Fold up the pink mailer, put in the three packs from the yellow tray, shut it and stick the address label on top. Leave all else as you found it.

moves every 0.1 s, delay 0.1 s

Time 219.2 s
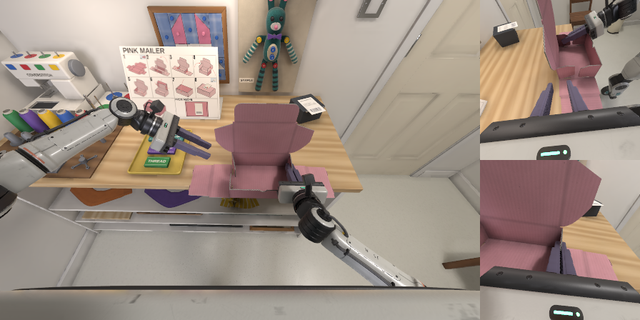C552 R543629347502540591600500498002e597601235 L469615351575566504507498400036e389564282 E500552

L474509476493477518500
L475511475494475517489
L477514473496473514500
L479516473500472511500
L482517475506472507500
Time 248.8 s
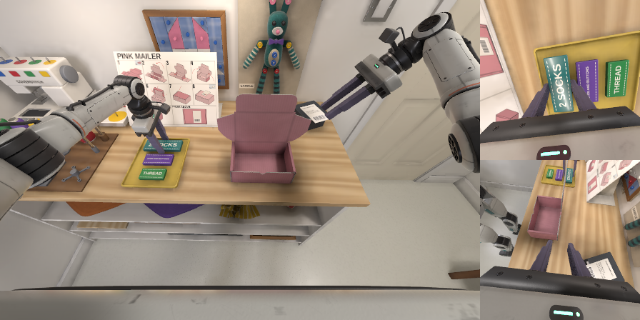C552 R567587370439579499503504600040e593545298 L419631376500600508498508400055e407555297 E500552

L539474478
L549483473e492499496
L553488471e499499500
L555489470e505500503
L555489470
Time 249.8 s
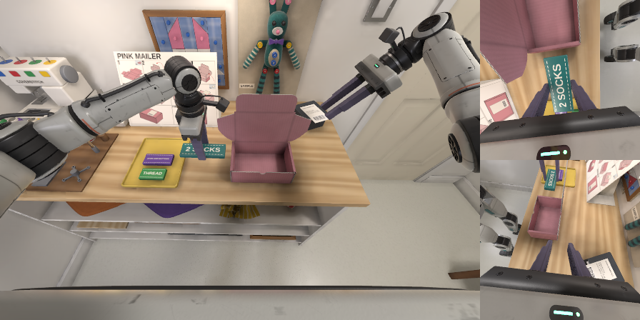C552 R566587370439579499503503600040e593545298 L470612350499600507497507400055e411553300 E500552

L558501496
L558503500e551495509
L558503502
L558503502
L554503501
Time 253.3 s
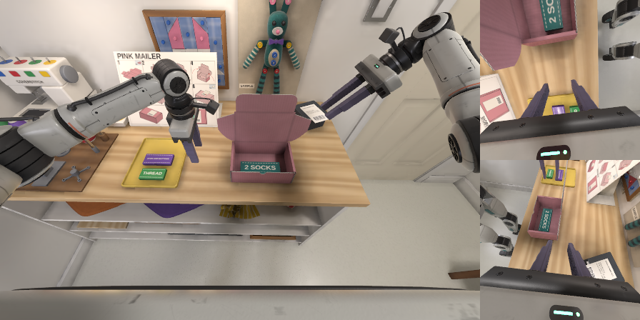C552 R566587370439579499503503600040e593545298 L454615351501600505497505400058e401554295 E500552

L439514513498500501500
L439514512498499501500
L439514512498499500500
L444512512498500500500
L465507507e494495497
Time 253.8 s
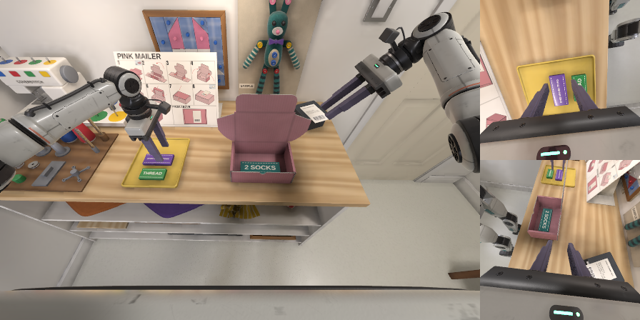C552 R567587370439579499503503600040e593545298 L421623358501600500498500400058e391554288 E500552

L489502502
hold
hold
L498512501500500501503
L496523502
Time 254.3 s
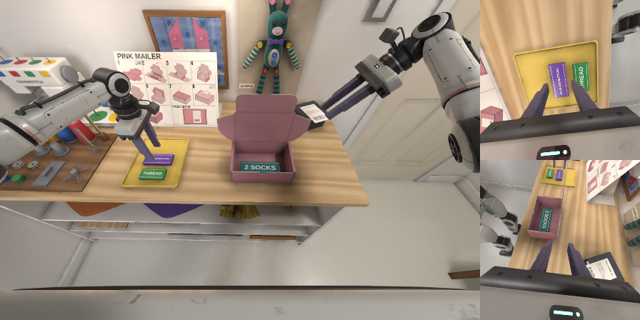C552 R567587370439579499503503600040e593545298 L418625358500600500497500400058e391554288 E500552

L498524501
L500519501
L501514500
L500510500
L500505500
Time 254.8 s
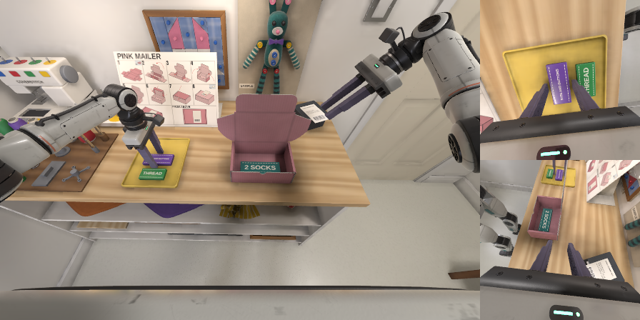C552 R566587370439579499503503600040e593545298 L417634359500600500497500400061e393557288 E500552

hold
L500500500
L500500500500500500497
hold
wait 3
L500500500500500500497
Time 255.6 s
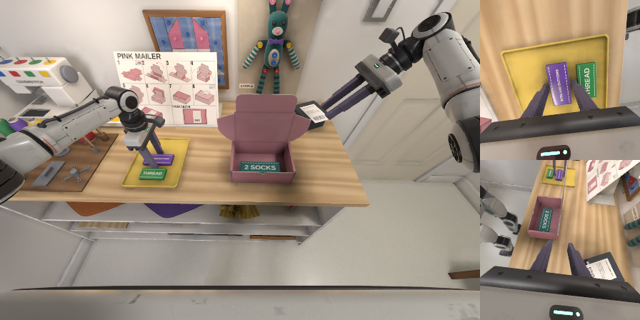C552 R566587370439579499503503600040e593545298 L417635359500600500497500400058e393558288 E500552

hold
L500500500500500500497
hold
L500500500500500500497
hold
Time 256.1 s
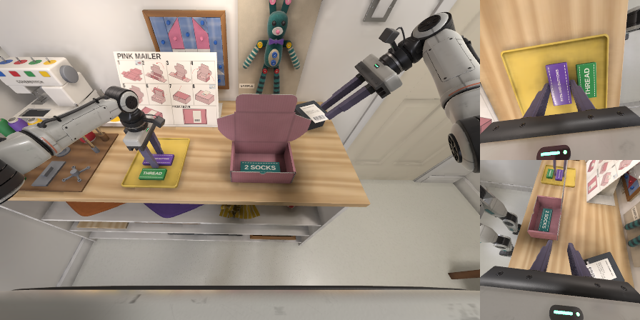C552 R566587370439579499503503600040e593545298 L417635359500600500497500400052e393558288 E500552

L500500500500500500497
hold
L500500500500500500497
L500500500500500500497
L500500500500500500497
hold
L500500500500500500497
hold
L500497500
L501482500
L505467500
L521466496501500500500
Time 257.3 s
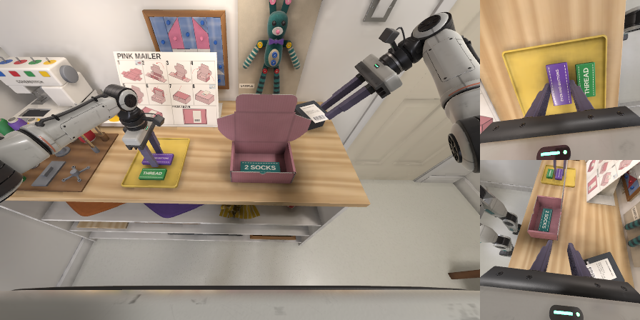C552 R567587370439579499503504600040e593545298 L418632358500600500497500400049e392557288 E500552

L539472492
L551480489502500500500
L556485489e513499509
L558488488501500499500e518497513
L559488488502500499500
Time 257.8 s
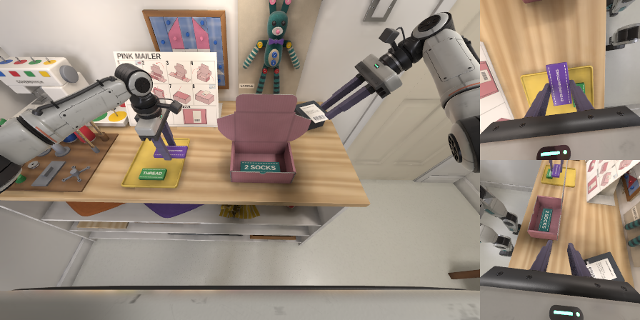C552 R566587370439579499503503600040e593545298 L439618354500600503497503400049e395554291 E500552

L558489488
L558489489501501500500
L558492491501501500500
L558495494501500499500
L557499497501500499500
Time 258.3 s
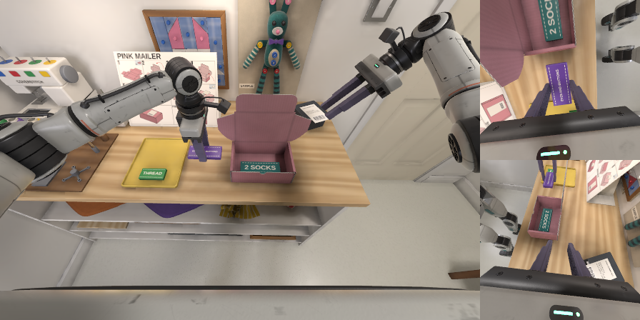C552 R566587370439579499503503600040e593545298 L471612348500600506497506400049e411554300 E500552

L557502500
L557503501
L557503501
L556504502e554492501
L552504502
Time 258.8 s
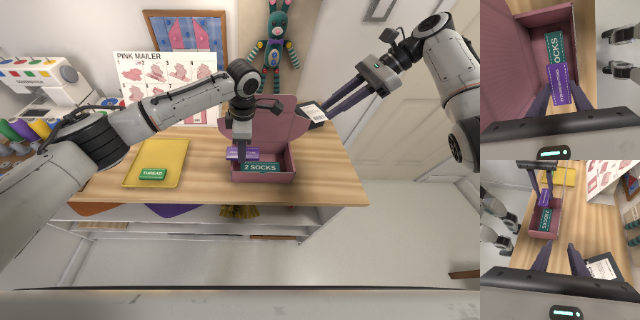C552 R566587370439579499503503600040e593545298 L503613348500600506497506400049e439553305 E500552

L532502501
L511500501
hold
hold
L500515500
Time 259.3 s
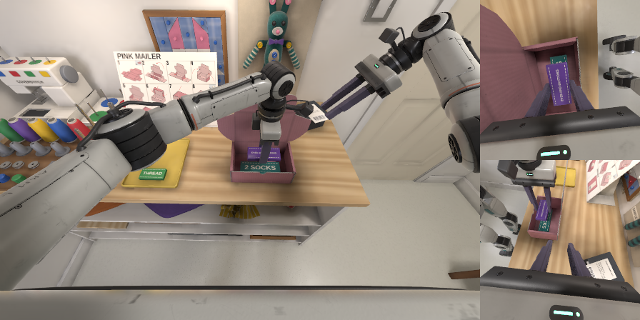C552 R567587370439579499503503600040e593545298 L518614348500600507497507400049e454550303 E500552

L500530500
L499535500
L500532500
L500524500
L500515500500500500509
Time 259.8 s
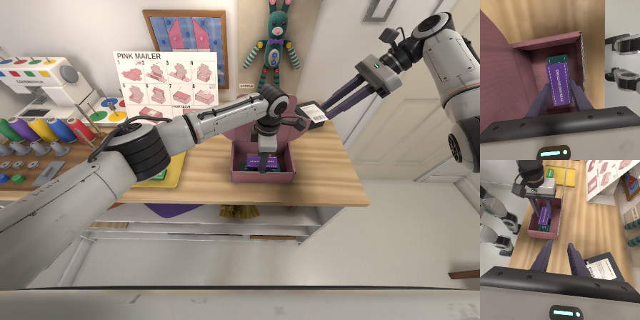C552 R567587370439579499503503600040e593545298 L517629348500600507497507400049e455558301 E500552

L500507500
hold
hold
hold
hold
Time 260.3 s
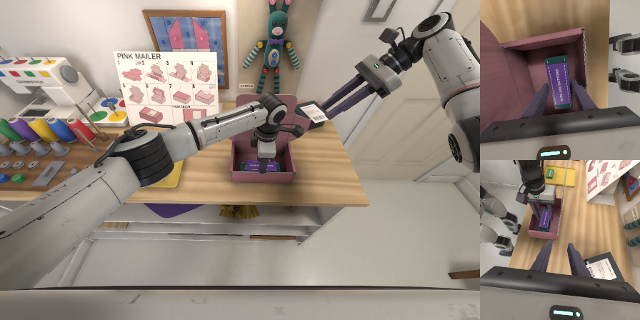C552 R566587370439579499503503600040e593545298 L517632348501600507497507400058e455559301 E500552

L500496500
L500479500
L498461500
L490456499e484480509
L477462499500500501497
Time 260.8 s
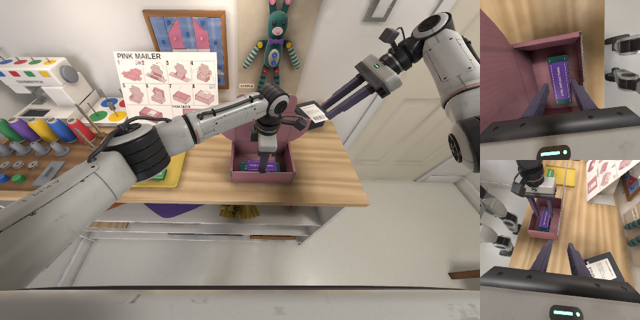C552 R566587370439579499503503600040e593545298 L517623348501600507497507400058e454555302 E500552

L459478499
L445492499
L438498498499500500497
L437499498499500500496
L438501498e445502488
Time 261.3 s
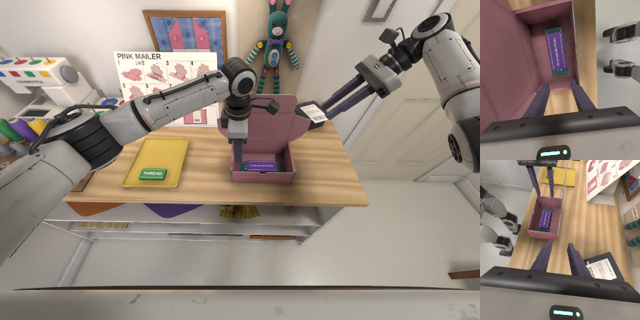C552 R567587370439579499503504600040e593545298 L494611348500600508497508400054e429553304 E500552

L438504497e448499485
L439507496498500500500
L439510494497500500500
L439512494497500501500
L440513494498500501500
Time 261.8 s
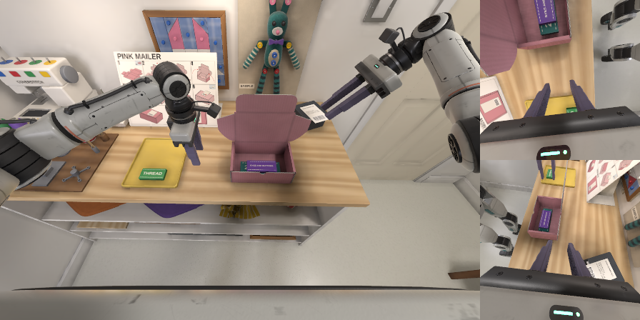C552 R567587370439579499503503600040e593545298 L456615345501600505497505400051e396555292 E500552

L440514493497500500500
L440513494
L440513495498500501500
L444512494498500501500
L465507496
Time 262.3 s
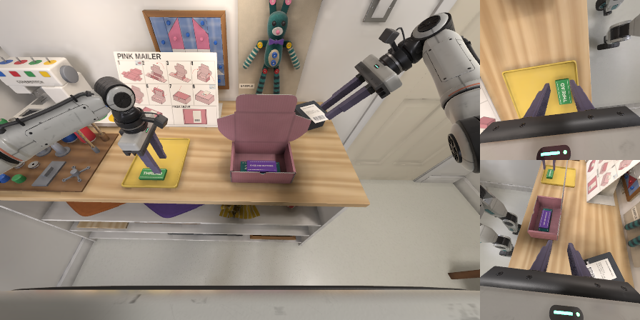C552 R567587370439579499503503600040e593545298 L426621342500600502497502400051e382555280 E500552

hold
hold
hold
hold
L500500500
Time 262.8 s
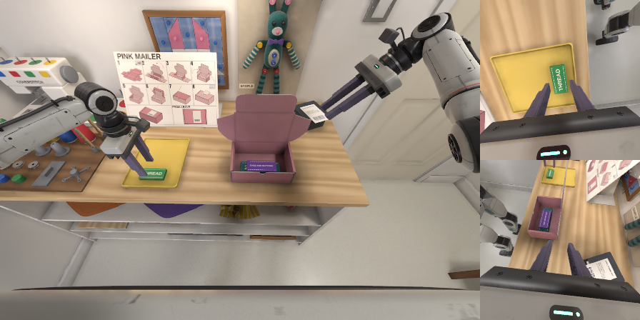C552 R567587370439579499503503600040e593545298 L417623341500600501497501400051e379554276 E500552

L501506500500499500504
L504517501e503503503
L505524501
L503521500
L500517499
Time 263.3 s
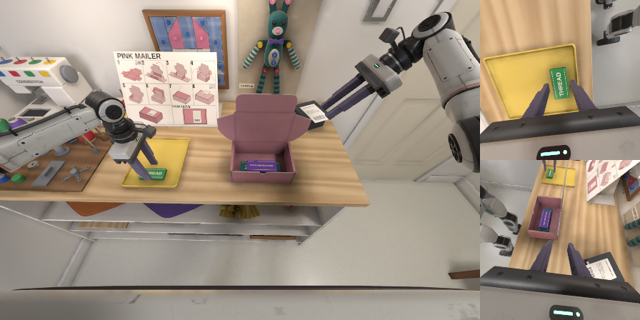C552 R566587370439579499503503600040e593545298 L419630342500600500497500400055e380555277 E500552

L500512500
L500507501
L500503500
hold
L500500500500500500497
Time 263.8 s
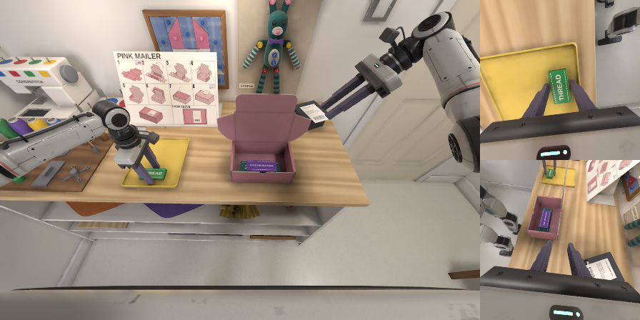C552 R566587370439579499503503600040e593545298 L419635341500600500497500400055e381558277 E500552

hold
L500500500
L500500500500500500497
hold
L500500500500500500497
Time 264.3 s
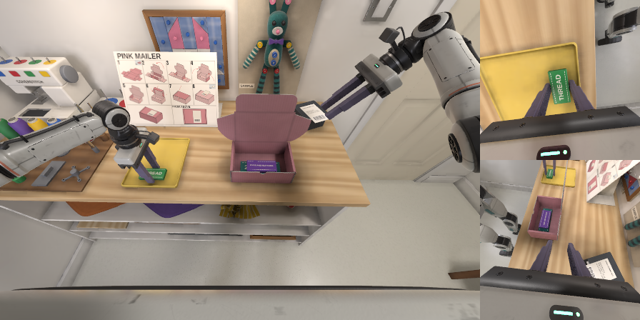C552 R566587370439579499503503600040e593545298 L418635342500600500497500400049e381558277 E500552

hold
L500500500500500500497
hold
L500500500500500500497
hold
L500500500500500500497
L500500500500500500497
L500500500500500500497
hold
L500500500500500500497
hold
L500497500
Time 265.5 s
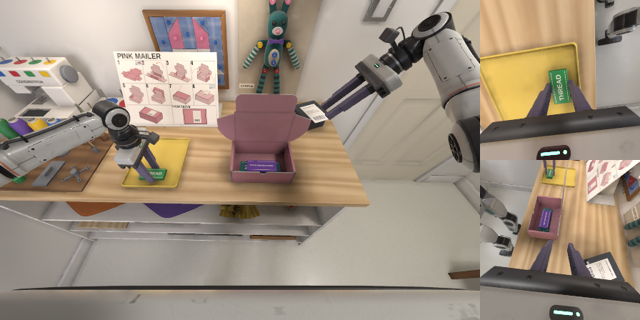C552 R566587370439579499503503600040e593545298 L418635341500600500497500400044e381558277 E500552

L502480500
L507463501
L527463503
L549473505501500500500
L561481506502500500500
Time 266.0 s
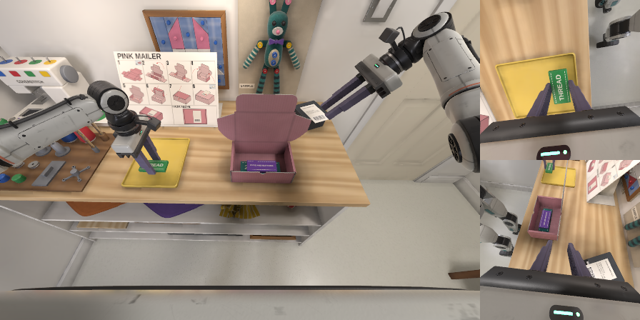C552 R567587370439579499503503600040e593545298 L427622342500600501497501400044e382554279 E500552

L565485506502500500500e533499529
L565486507502500500500
L565486507503501500500
L566489506
L565492505502500499500
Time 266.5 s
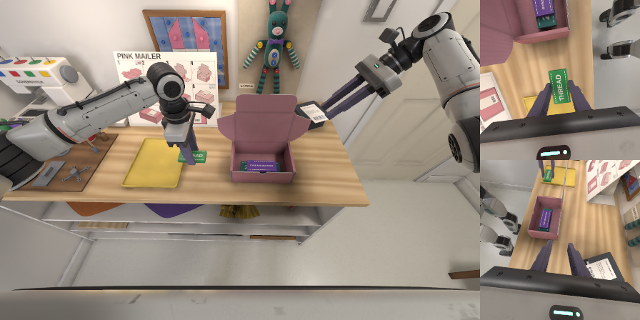C552 R567587370439579499503503600040e593545298 L466613346500600506497506400044e407554298 E500552

L564496504
L563500503
L563502503
L563503502e557493507
L563504501
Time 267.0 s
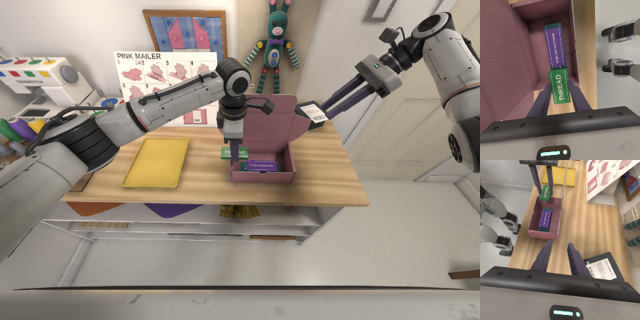C552 R566587370439579499503503600040e593545298 L498612348500600506497506400044e431554304 E500552

L559504501
L536503501
L511501501
hold
hold
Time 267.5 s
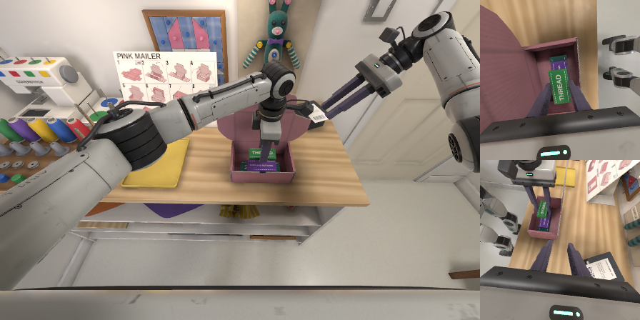C552 R567587370439579499503503600040e593545298 L517614348500600507497507400044e454550303 E500552

L501519501
L502537501
L501536500
L500523500501500500509
L500511500
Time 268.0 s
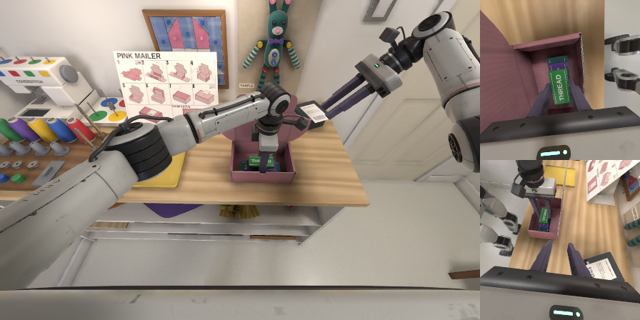C552 R566587370439579499503503600040e593545298 L518626348500600507497507400044e455556302 E500552

hold
hold
L500497500
L500477500
L497457500500500500497
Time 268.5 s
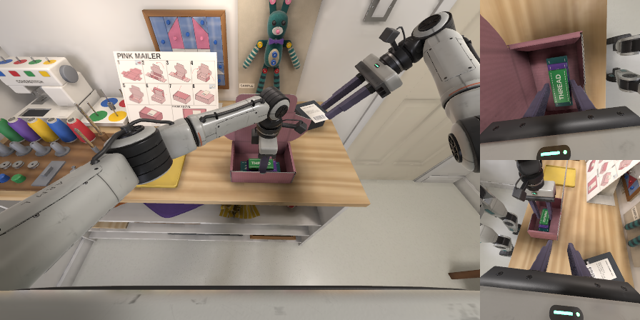C552 R566587370439579499503503600040e593545298 L518626348500600507497507400053e455557301 E500552

L485450500500500498500e475479510
L470454499501500495500
L456460499501500493500
L447466499501499492497
L444468499501499491500
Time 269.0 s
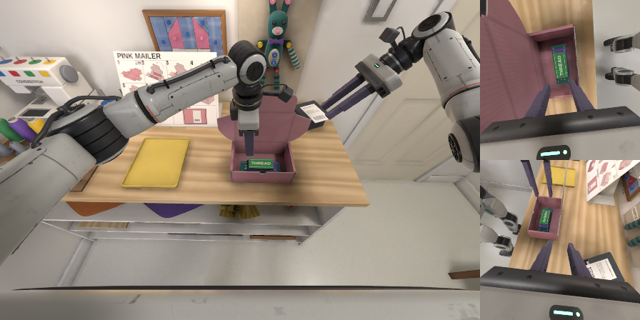C552 R566587370439579499503503600040e593545298 L500600348510599511498511401047e429550305 E500552

L445469503501500490497
L455471519498501489500
L469475534494502489497
L484482538492502490500
L493488536493502492500
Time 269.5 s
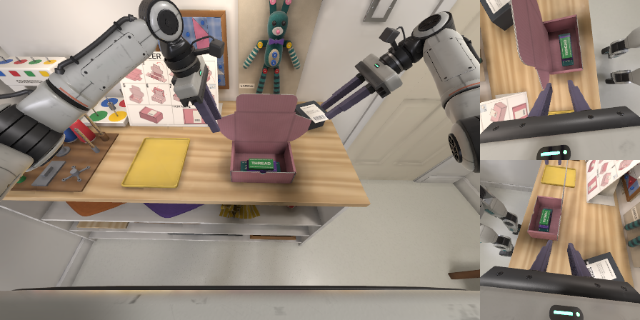C552 R567587370439579499503503600040e593545298 L480586358528596506499507400041e412548301 E500552

L497490534494501493500
L498493524496501495500
L500498511
hold
hold
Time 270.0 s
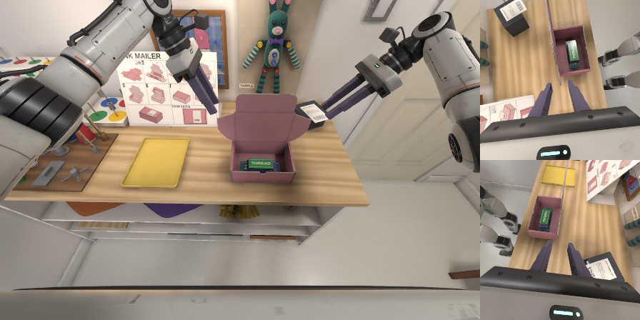C552 R567587370439579499503503600040e593545298 L478582370538593497496499400041e423540305 E500552

hold
hold
R490512497501500500494 L504512500500499500490
R479524494502500500488 L508522499500499500486
R477529494 L510524499
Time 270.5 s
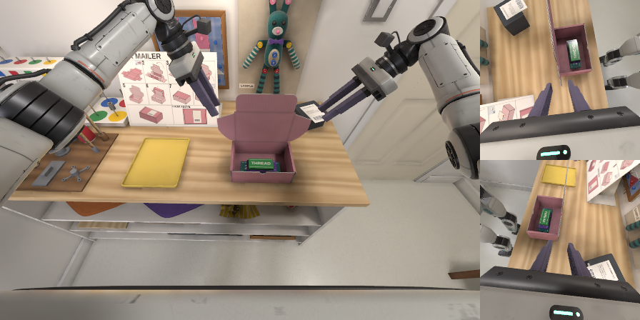C552 R563590369439579500503502600040e594548297 L480586370537593498497499400041e423541305 E500552

R479526496501500501484 L509521500500500500483
R481523498 L508519500e503506499
R484520500 L507518500
R490512500 L504511500
hold
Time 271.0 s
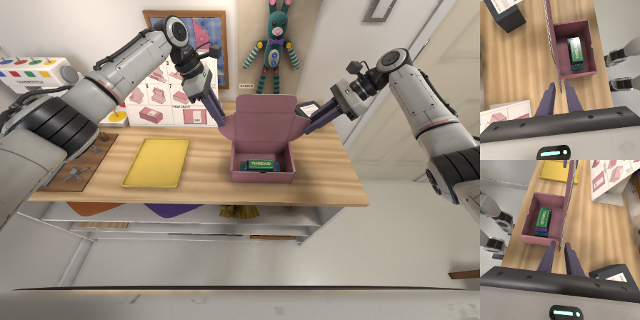C552 R553603368438579501503501600024e594561293 L484597370537593498497499400024e425547305 E500552

hold
R501500500500500500476 L500499499500500500476
hold
L500500500
hold
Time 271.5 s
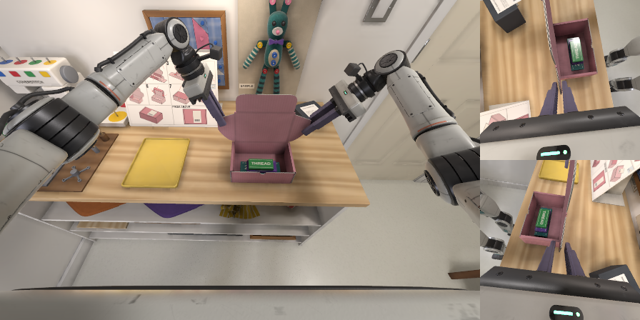C552 R553604368438579501503501600023e594561293 L484597370537593498497499400003e425547305 E500552

hold
hold
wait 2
R500500497501508500500 L500500497501493500500
R499500493502516500500 L500500493502484500500
R498501490502523500500 L501500489502477499500
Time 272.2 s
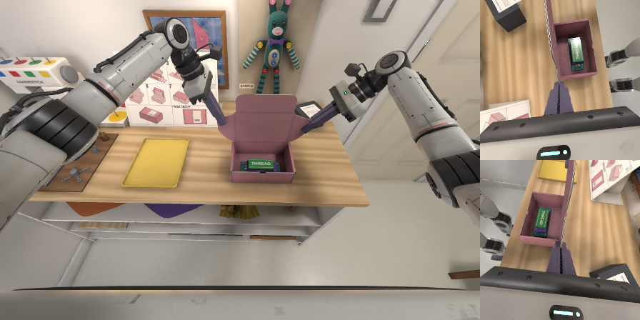C552 R553604367439579504508501600002e596564290 L484597369537593500502500400002e423548304 E500552

R497501488502528500500 L502501488502472499500
R496502487503532501500 L504501487503468498500
R494502486503535501500 L506502486503464498500
R492503486504536502500 L507502486504463497500
R490504487505535502500 L508503486505464496500
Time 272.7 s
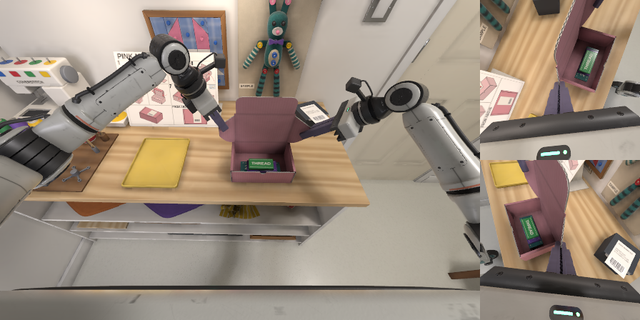C552 R551604361451576541559495580002e610577267 L486597363531591526554505416002e410557298 E500552

R488505488505534503500 L509504487506465495500e505509499
R488505491506533504500 L510504489506466495500e514512501
R488506492507531505500 L511505490507468494500e519515501
R489506494508529506500 L510505490508471493500
R491506495509525506500 L509506491509475493500
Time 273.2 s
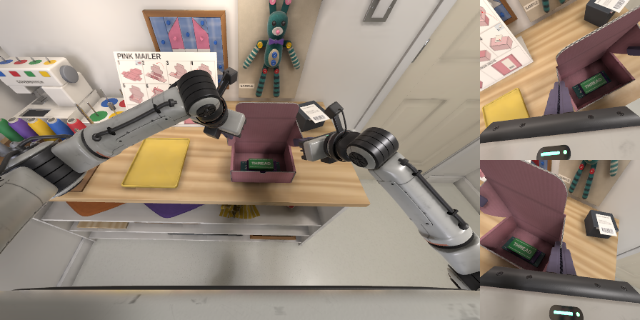C552 R544606355488564576598495520002e598595254 L491599355510583555596506474002e416565297 E500552

R493507495510520506500 L508507492510480493500
R495508495513514504500 L506509492512486494500
R497509495515509503500 L503511491515491496500
R499510495517504501500 L501513490517496498500
R501511495519501499500 L500515490519499499500
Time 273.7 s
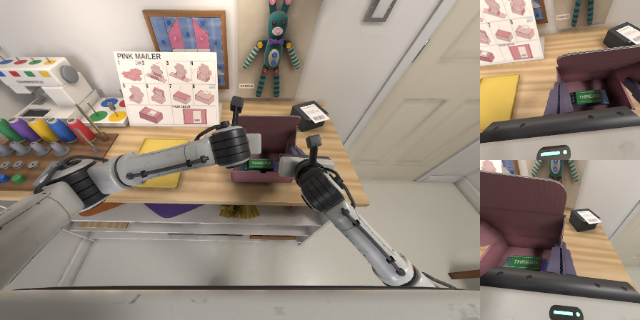C552 R541610352507543590600504491002e588605239 L494604350499566575600497503002e421576293 E500552

R501512495519500498500 L499516491519501500500e491514488
R501511496517499498500 L498515492517502500500
R500507498510499498500 L499510495510501500500
hold
hold
